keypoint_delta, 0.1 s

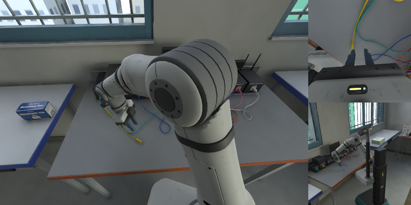R -95 524 356, 33 94 -8, 25 -1 97, 27. Base. Head 17 46. Camera 603, 0 72 70, 100 0 0

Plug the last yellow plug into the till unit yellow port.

R513508486486500486504501479 B500500500
